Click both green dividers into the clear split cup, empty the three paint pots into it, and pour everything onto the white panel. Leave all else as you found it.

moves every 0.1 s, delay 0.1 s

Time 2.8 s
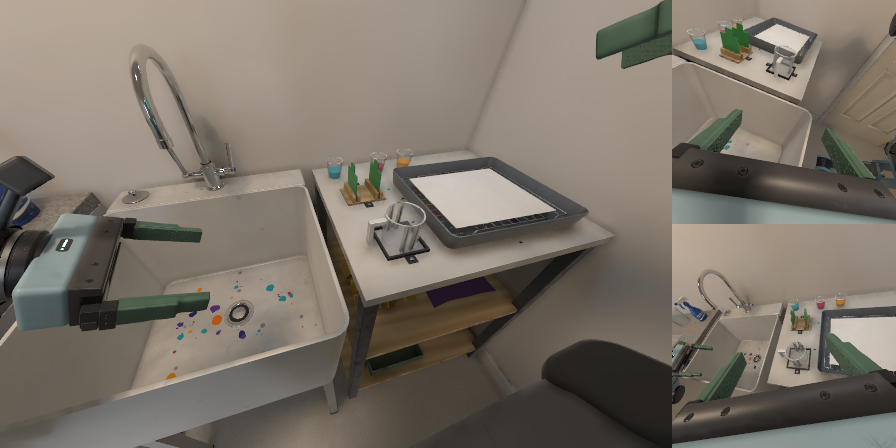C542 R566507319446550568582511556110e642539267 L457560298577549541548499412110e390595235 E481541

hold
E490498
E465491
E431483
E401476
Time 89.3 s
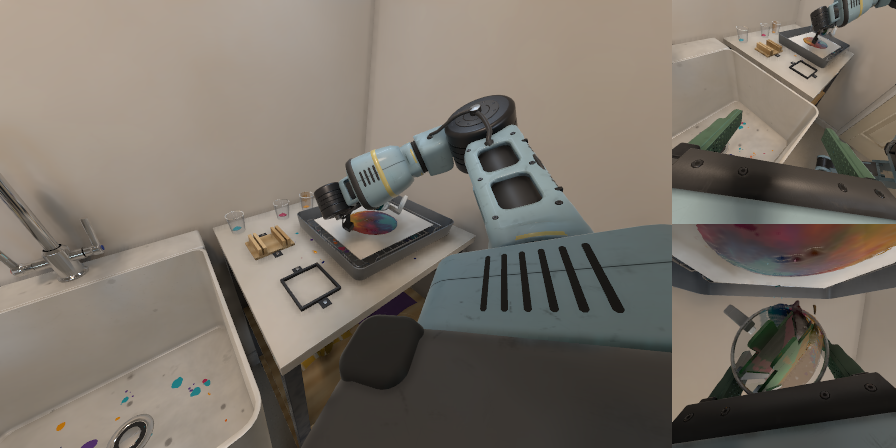C532 R534569410568517571427522565088e561521351 L424564255534549580592499462110e411598164 E442532

hold
hold
hold
hold
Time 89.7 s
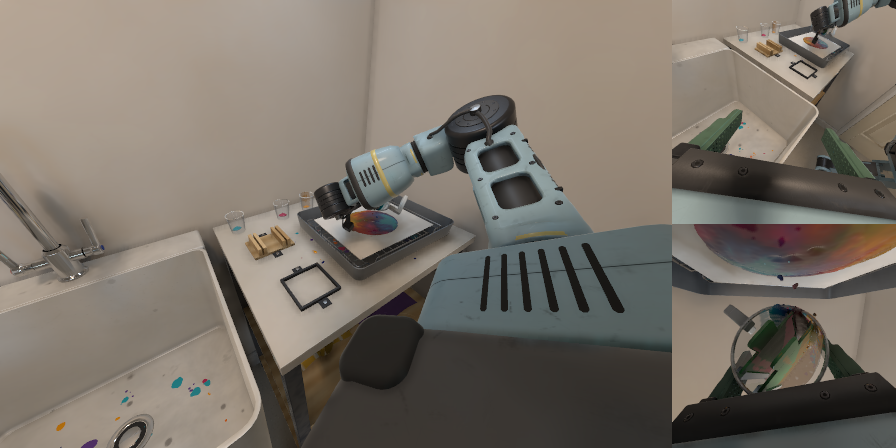C532 R534569410568517571427522565088e561521351 L424564255534549580592499462110e411598164 E442532

hold
hold
hold
hold
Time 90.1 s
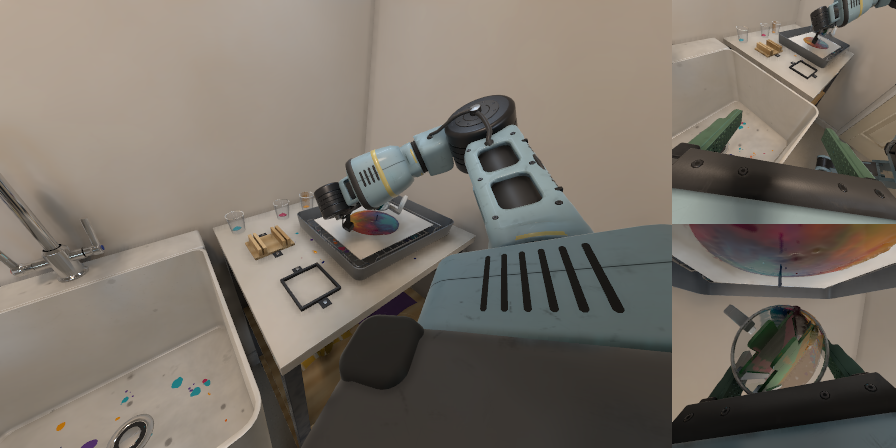C532 R534569410568517571427522565088e561521351 L424564255534549580592499462110e411598164 E442532

hold
hold
hold
hold
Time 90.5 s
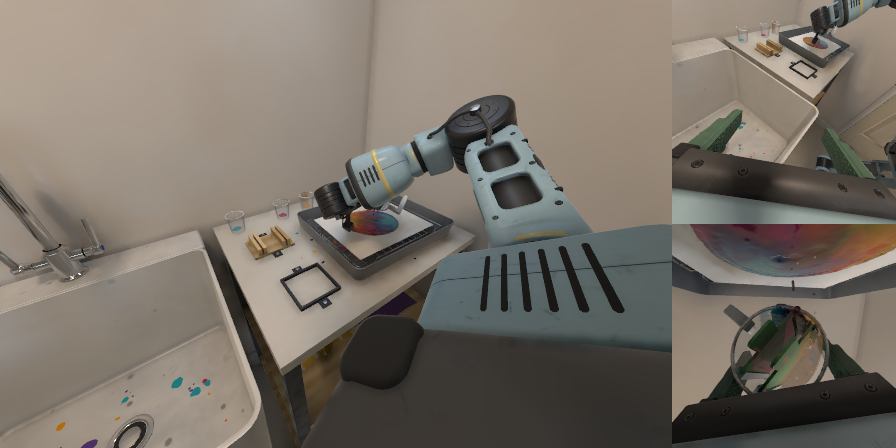C532 R534569410568517571427522565088e561521351 L424564255534549580592499462110e411598164 E442532

hold
hold
hold
hold
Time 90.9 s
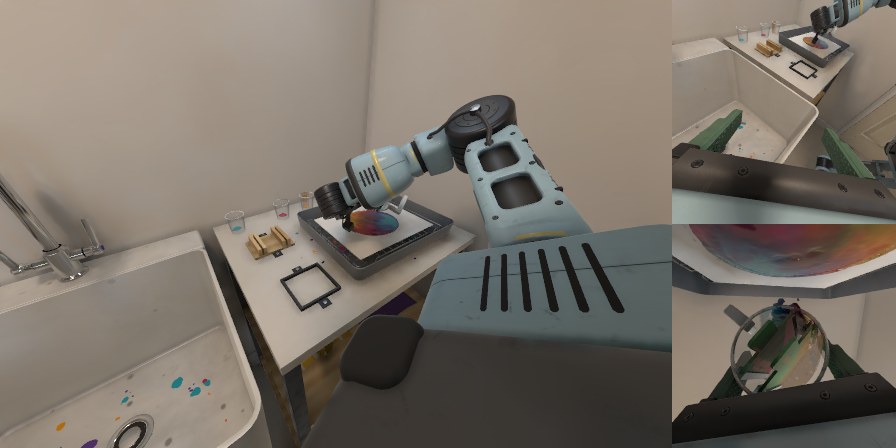C532 R534569410568517571427522565088e561521351 L424564255534549580592499462110e411598164 E442532

hold
hold
hold
hold
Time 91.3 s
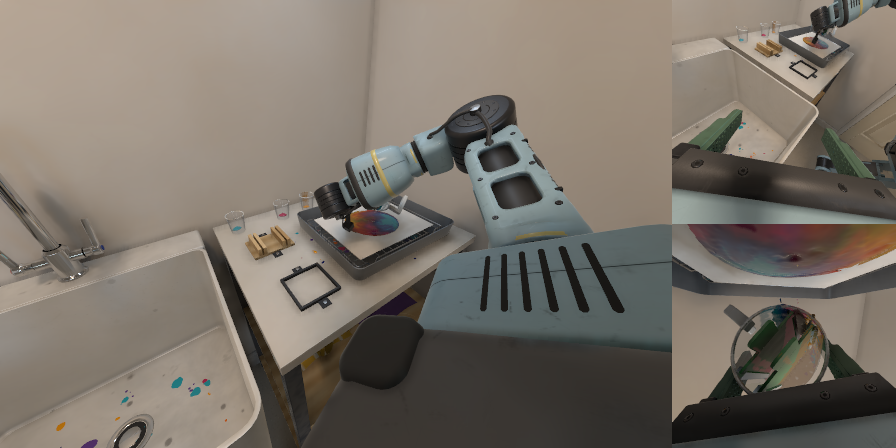C532 R534569410568517571427522565088e561521351 L424564255534549580592499462110e411598164 E442532

hold
hold
hold
hold
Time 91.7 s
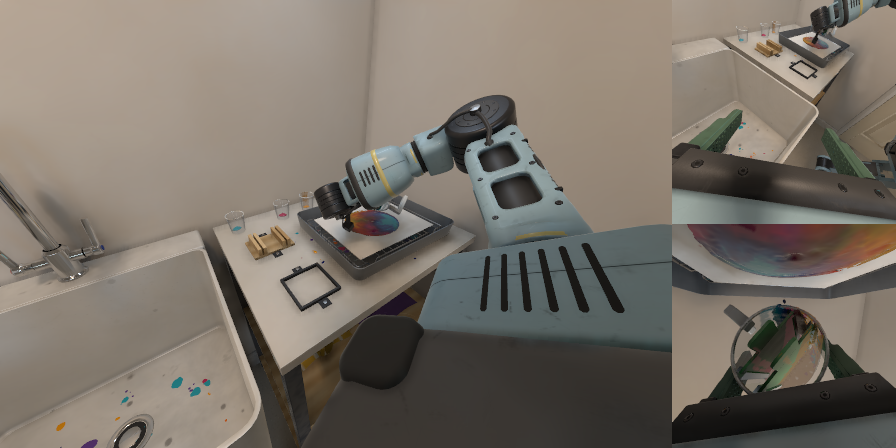C532 R534569410568517571427522565088e561521351 L424564255534549580592499462110e411598164 E442532

hold
hold
hold
hold
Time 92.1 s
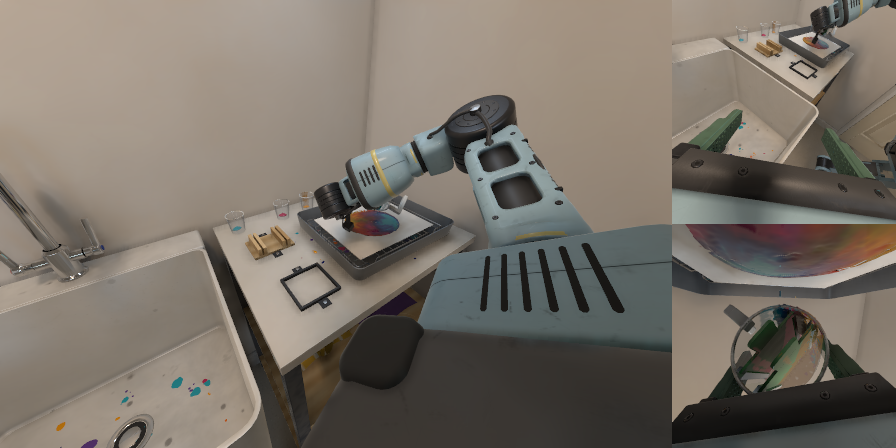C532 R534569410568517571427522565088e561521351 L424564255534549580592499462110e411598164 E442532

hold
hold
R502501501497500502500e501495498
R503502503493500505500e502489495
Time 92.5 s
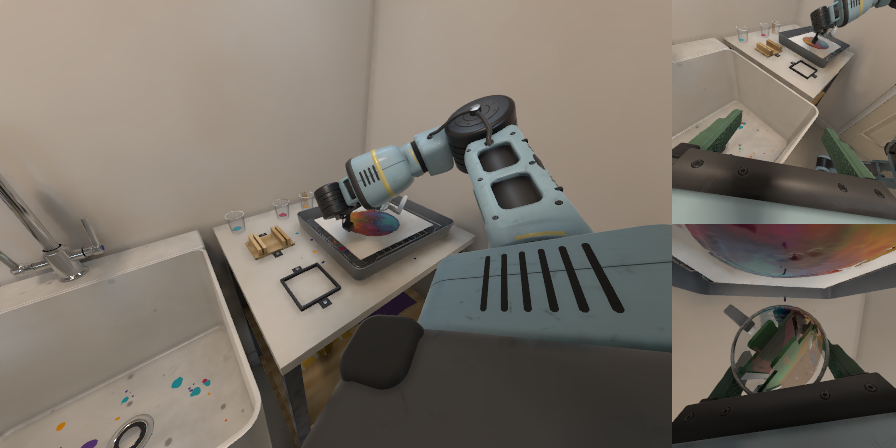C532 R535569410568518571427522565088e561521351 L424564255534549580592499462110e411598164 E442532

R504504506488500508500e506486493
R505506507483501511500e513491493
R506509508479501514500
R506511509476500517500
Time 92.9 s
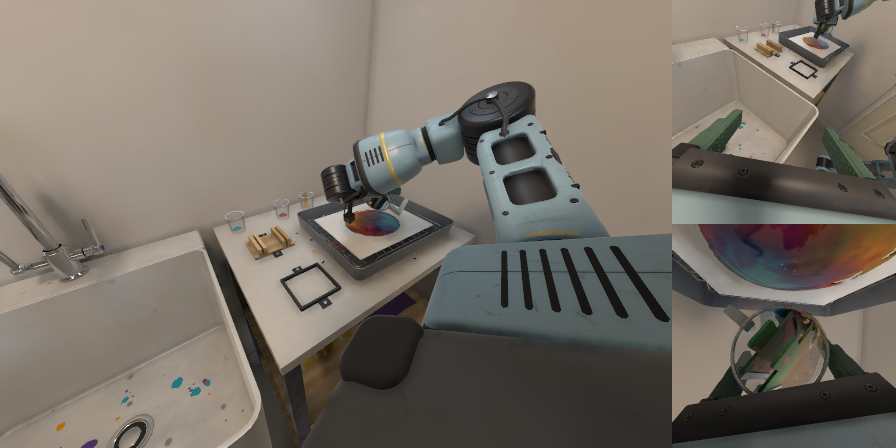C532 R537572413564545562424526559088e566517349 L424564255534549580592499462110e411598164 E442532

R505512508475500518500
R504511507475500517500
R503507505475500517500
R502503504476500517500
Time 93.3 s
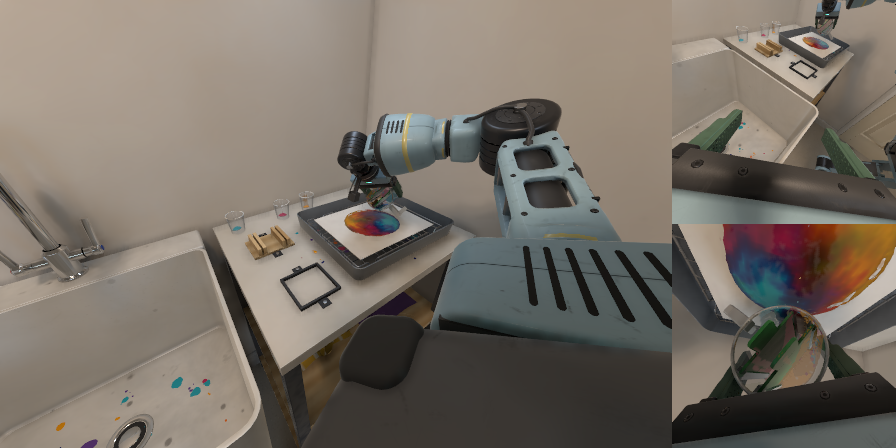C532 R539576416549576542418526550088e573521348 L424564255534549580592499462110e411598164 E442532

R501499502476500517500
R501497501475500516500
R499490498477501516500
R493485493480503516500
